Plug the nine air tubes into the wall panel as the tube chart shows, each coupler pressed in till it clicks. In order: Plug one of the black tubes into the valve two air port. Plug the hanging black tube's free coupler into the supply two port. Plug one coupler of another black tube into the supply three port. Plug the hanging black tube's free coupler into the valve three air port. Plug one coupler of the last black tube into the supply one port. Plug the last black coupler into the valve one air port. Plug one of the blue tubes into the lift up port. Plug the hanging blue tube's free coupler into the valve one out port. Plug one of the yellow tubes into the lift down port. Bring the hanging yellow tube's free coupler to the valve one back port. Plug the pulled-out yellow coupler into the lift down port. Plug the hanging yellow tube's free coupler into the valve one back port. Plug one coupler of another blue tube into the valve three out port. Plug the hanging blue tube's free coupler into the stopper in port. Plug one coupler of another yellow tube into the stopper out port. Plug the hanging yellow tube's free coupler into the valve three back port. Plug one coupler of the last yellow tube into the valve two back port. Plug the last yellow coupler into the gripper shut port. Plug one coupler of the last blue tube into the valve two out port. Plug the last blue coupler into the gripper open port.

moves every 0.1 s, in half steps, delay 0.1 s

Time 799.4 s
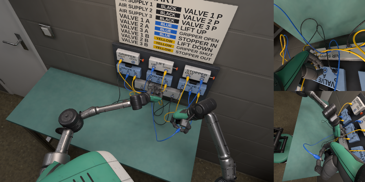C553 R547705346510595470437530572001t519535607i520557607m506545563r490543556l478541551e581698279 L524718418535500594445419521001t515460624i524444625m506444625r490460567l479461560e416710361

Ri500492497 Lt500496500i500505500m500505500
Lt500496500i500505499m500505500
Lt500495500i499505499m500506500
L500500500i499502499m500502499
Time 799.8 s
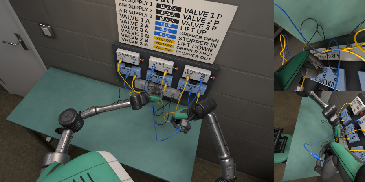C553 R547705346510595470437530572001t519535607i519557608m506545563r490543556l478541551e581698279 L524718418535500594445419521000t515458625i525449626m506449626r490460567l479461560e416710361

L501500503t500493498i498504499m499504498r500500499l500500499
L501500506t501486495i498508497m499508496r500500497l500500497
Lt501482494i498509497m499510496l501500497
Lr500500497l501499497
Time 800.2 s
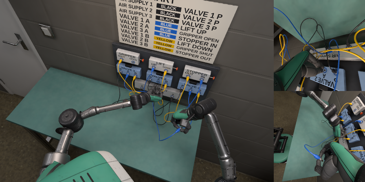C553 R547705346510595470437530572001t519535607i518557608m506545563r490543556l478541551e581698279 L524718419535500594445419521000t515458625i524451625m506450626r490460565l479461558e416710361

Lt501483494r500500497l501499497
Lt501482494r500500497
Lr500500497l500500498
Lr500500497l500500498
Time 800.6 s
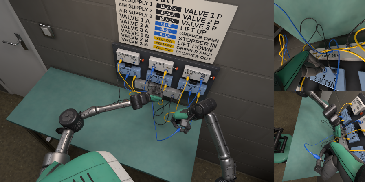C553 R547705346510595470437530572001t519535607i518557608m506545563r490543556l478541551e581698279 L524718419535500594445419521000t515457626i525453625m506452626r490460561l479460555e416710361

Ll500500498
Lr500499497l500499498
hold
Ll500499499
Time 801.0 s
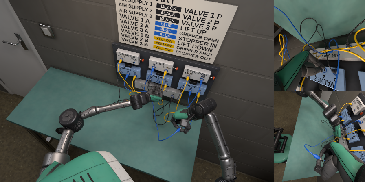C553 R547705346510595470437530572001t519535607i518557608m506545563r490543556l478541551e581698279 L524718419535500594445419521000t515457626i525453625m506452626r490460558l479460552e416710361

Lr500499499l500499499
hold
Lr500499499
Lr499499499
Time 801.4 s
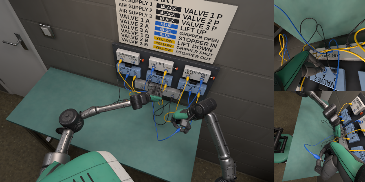C553 R547705346510595470437530572001t519535607i518557608m506545563r490543556l478541551e581698279 L524718419535500594445419521000t515457626i525453625m506452626r490459557l478458551e416710361

Lr499498499
hold
Lr500499500
hold
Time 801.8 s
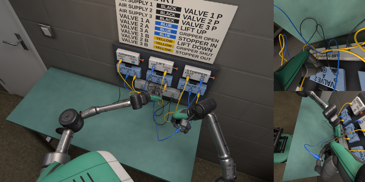C553 R547705346510595470437530572001t519535607i518557608m506545563r490543556l478541551e581698279 L524718419535500594445419521000t515457626i525453625m506452626r490457556l478458551e416710361

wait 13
Rt500510494
hold
hold
hold
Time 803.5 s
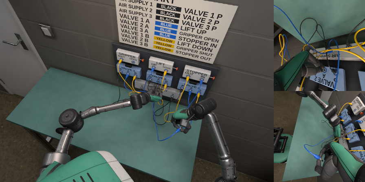C553 R547705346510595470437530572001t518535606i518557608m506545563r490543556l478541551e581698279 L524718419535500594445419521000t515457626i525453625m506452626r490457556l478458551e416710361

hold
hold
hold
hold
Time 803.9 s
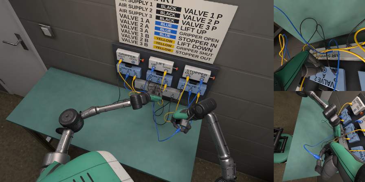C553 R547705346510595470437530572001t518535606i518557608m506545563r490543556l478541551e581698279 L524718419535500594445419521000t515457626i525453625m506452626r490457556l478458551e416710361

hold
hold
hold
hold
hold
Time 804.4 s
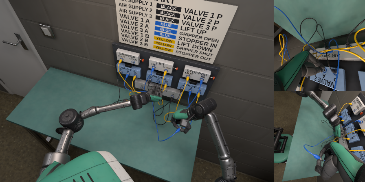C553 R547705346510595470437530572001t518535606i518557608m506545563r490543556l478541551e581698279 L524718419535500594445419521000t515457626i525453625m506452626r490457556l478458551e416710361

Rt501509496i502491495
hold
hold
hold
hold
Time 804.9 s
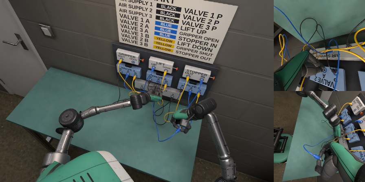C553 R547705346510595470437530572001t518535606i519557608m506545563r490543556l478541551e581698279 L524718419535500594445419521000t515457626i525453625m506452626r490457556l478458551e416710361

hold
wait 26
L496496488
L491492477
L481484471
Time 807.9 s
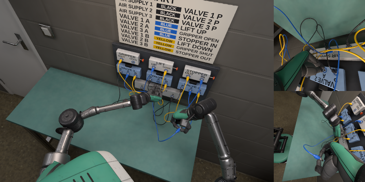C553 R547705346510595470437530572001t518535606i519557608m506545563r490543556l478541551e581698279 L524718418535500594445419521000t515457626i525453625m506452626r490457556l478458551e416710361

L471474467
L460466459
L451460451
Rt501508496i501491494 L442460443
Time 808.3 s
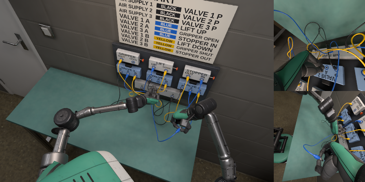C553 R547705346510595470437529572001t518535606i519557608m506545563r490543556l478541551e581698279 L518714411536500593445419521000t515457626i525453625m506452626r490457556l478458551e409709361

L434462436e436480492
L432470429
L430478428t500499499i499497501m500498499r500501501l501500501
L423484435t500500499r500502504l501502504
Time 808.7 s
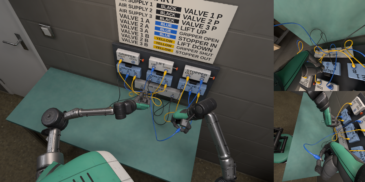C553 R547705346510595470437529572001t518535606i519557607m506545563r490543556l478541551e581697279 L504706397536500593445419521000t515457626i525453625m506452626r490457556l478458551e396705359

L416488450r500502506l501502506
L407496478r500502506l500502506
L399502501t500494498i499501499m500502499r500501504
L395504515t501493498i499502499m500503499l500500501
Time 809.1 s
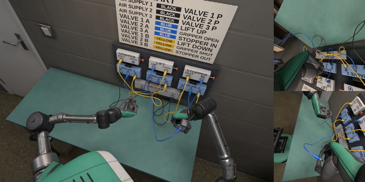C553 R547705346510595470437529572001t518535606i519557607m506545563r490543556l478541551e581697279 L487704387536500593445419521000t515459625i524450626m506449626r490459562l479460556e379705354

L396504520
L396504520m500502499r500500499
L401504516t501494498i500499500m500501499r500499500
L420504512t501495498r500499500
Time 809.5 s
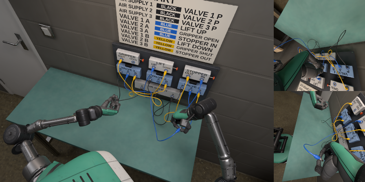C553 R547705346510595470437529572001t518535606i519557607m506545563r490543556l478541551e581697279 L464705391536500593445419521000t514459625i523452625m506450626r490460564l478461558e358707338

L445502512t501494498r500500501
L468502508t501492498i500501500m500502499
L485502505t501491497i500501499m499503498r500500499l501500499
L494500501t501492498m499502499r500500498
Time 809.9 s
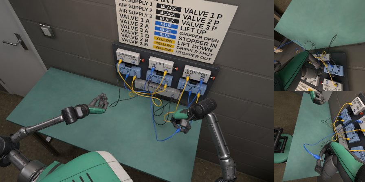C553 R547705346510595470437529572001t518535606i519557607m506545563r490543556l478541551e581697279 L452706393536500593445419521000t514459625i523452625m507450625r490459564l478461558e348706326

Lm500503499
Lt501489496i499505498m500505498r500499498l500499498
Lt501490496i499504498r500500497
Lt501492497i499504499m499504498r500499497l500500498
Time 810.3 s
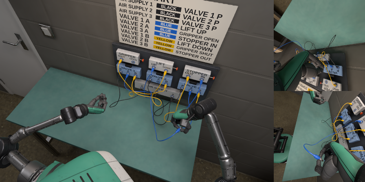C553 R547705346510595470437530572001t518535606i519557607m506545563r490543556l478541551e581697279 L451706393535500594445419521000t515456624i524450625m506449626r490459561l479460556e348706325

Lt501491497i498504499l500500498
Lm500505497r500499498
Lt501492497m500504498l500499499
Lt501493497i499504498r499500500
Lr500500501l500500501
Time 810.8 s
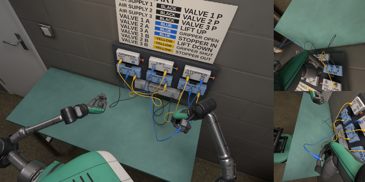C553 R547705346510595470437530572001t518535606i519557607m506545563r490543556l478541551e581697279 L451706393535500594445419521000t515456624i524450626m506450625r490458558l478459553e348706325

Lt501491497i499504498
Lt501488496i498505498m500505497r500500499l501500500
Lr500499498l501499498
Lt501489496l500499498
Lt501490496
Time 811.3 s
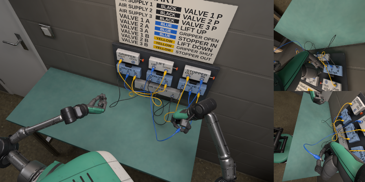C553 R547705346510595470437530572001t518535606i519557607m506545563r490543556l478541551e581697279 L451706393535500594445419521000t515456624i524449625m507450625r490458558l479459553e348706325

Lm499505498
hold
Lt501489496
hold
hold
Lt501490496
hold
hold
Lt501489496
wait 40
R488478504509498497500 L504500498501510498500t501490496
R475454510520494494500 L508500495501524498500t501497498i500500499m500499498r500501501l501501501
R461434513529492493500 L507498493501532498500t500509500i501492500m500488500r500502504l501502503
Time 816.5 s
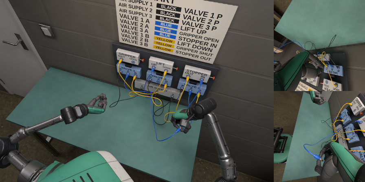C553 R546704346511595472437528572001t518535606i519557607m506545563r490543556l478541551e581697279 L452706393538500593446419522000t515456624i524449625m506450625r490457557l478458552e348706325

R457426515533492490500 L510498492503536499500t500518500i501484500m500483500r500502507l501502506
R457424515533492490500 L514500493503538499500t500518501i501487501m500485501
R459426516533492490500 L514500493501538498500i499489500r500500504l500500504
R457426518534492491500e482464512 L512500496502532497500i499495500r500500502l500500502
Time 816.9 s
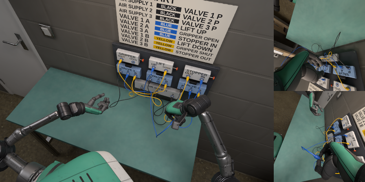C553 R538689350519598495434516573001t518535606i519557607m506545563r490543556l478541551e578691282 L455706391560499580452419534020t515471624i525436625m506434625r490460564l479461557e346706322

R457426518534492491500e482462510 L509498497504524498500
R457428518534492489500e482468510 L505500496502514501500r500500501
R455430521534490489500e477470516 L501500498500506500500
R455432525534490491500e477468514
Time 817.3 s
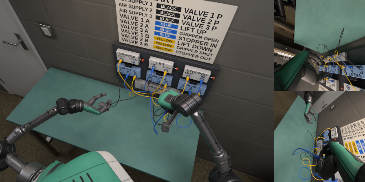C553 R529673355526594520431504572001t518535606i519557607m506545563r490543556l478541551e574683285 L457706390573497568458419542028t515475624i524431625m506432625r490460566l479461559e346706322

R454434530534492491500e477472514
R456438531534492491500
R453436532535490490500
R453436532535492490500
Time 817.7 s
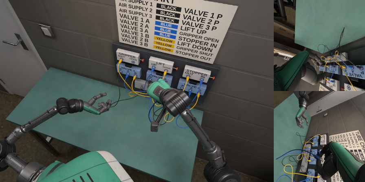C553 R519658363530584544426492567001t518535606i519557607m506545563r490543556l478541551e568677289 L457706390574497567458419542028t515475624i524431625m506432625r490460566l479461559e346706322

R455438533534492491500
R455438533534490491500
R455438533535490490500
R455438533535492490500
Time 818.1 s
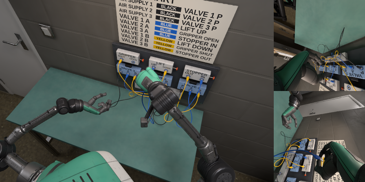C553 R510644371532568566421482558001t518535606i519557607m506545563r490543556l478541551e562673293 L457706390574497567458419542028t515475624i524431625m506432625r490460566l479461559e346706322

R457438534534492491500e473482511
R458436535534490491500e475482510
R463434535535490490500
R470432535535492490500
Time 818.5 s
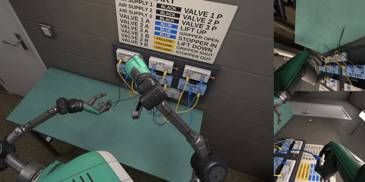C553 R500630379532547582416475548001t518535606i519557607m506545563r490543556l478541551e556668296 L457706390574497567458419542028t515475624i524431625m506432625r490460566l479461559e346706322

R475432539535492490500t500509495i501492496
R477432540535490490500
R478432538535490490500
R479430539534490491500
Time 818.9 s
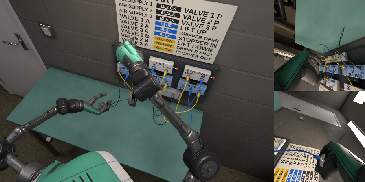C553 R494614387530523593411471536001t517535606i518557607m506545563r490543556l478541551e549666299 L457706390574497567458419542028t515475624i524431625m506432625r490460566l479461559e346706322

R480430537534492491500
R483446530526494493500
R488464518518494495500
R495482508511496498500
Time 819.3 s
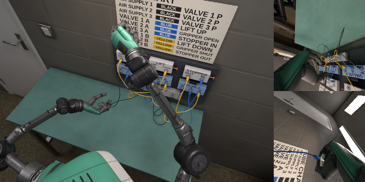C553 R490600395526500597408471525001t517535606i518557608m506545563r490543556l478541551e542665303 L457706390574497567458419542028t515475624i524431625m506432625r490460566l479461559e346706322

R501494503
hold
hold
hold
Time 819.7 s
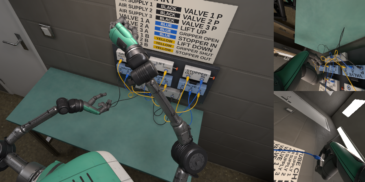C553 R489597396524495597407471522001t517535606i518557608m506545563r490543556l478541551e540665303 L457706390574497567458419542028t515475624i524431625m506432625r490460566l479461559e346706322

hold
hold
hold
hold
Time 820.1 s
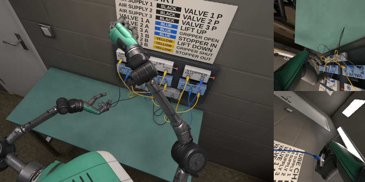C553 R489597396524495597407470522001t517535606i518557608m506545563r490543556l478541551e540665303 L457706390574497567458419542028t515475624i524431625m506432625r490460566l479461559e346706322

hold
hold
hold
hold
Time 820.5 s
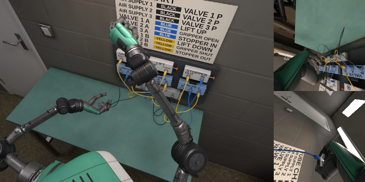C553 R489597396524495597407470522001t517535606i518557608m506545563r490543556l478541551e540665303 L457706390574497567458419542028t515475624i524431625m506432625r490460566l479461559e346706322

R502484494503502499500
R504466491506502499500
R504454486506504499500e481474485
R503450485507504497500
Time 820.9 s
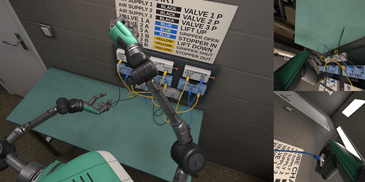C553 R490594396525493597407470522001t517535606i518557608m506545563r490543556l478541551e539663303 L457706390574497567458419542028t515475624i524431625m506432625r490460566l479461559e346706322

R500448478508504498500
R499452473508504498500
R496456466508504498500
R494460462508504498500
